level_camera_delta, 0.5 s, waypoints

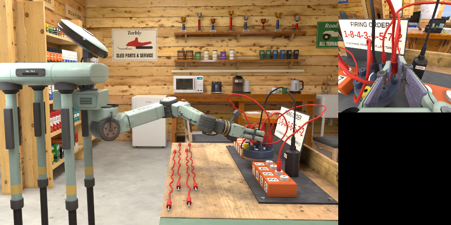R 388 271 1388, 94 25 21, 21 0 -98, 15. Base. Camera 432, 0 12 99, 100 0 0

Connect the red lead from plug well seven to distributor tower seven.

R500540500500501500485 B500500500
